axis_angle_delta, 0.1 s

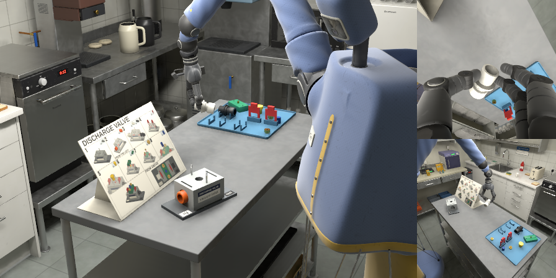R 403 -823 202, -13 -4 -99, 9 -100 3, 31, tips 0 -22 171, 15 37 178, -15 26 181. Base. Camera 614 1387 1025, -10 -91 -40, -99 12 -2

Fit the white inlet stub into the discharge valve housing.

position: 1.4 5.2 0.3; rotation: 0.19 -0.09 0.98 4.1; gripper: 1.6; thumb: 0.0 0.9 -0.4; index: 0.0 0.0 0.0; middle: 0.0 -1.7 -0.5
base: 0.0 0.0 0.0
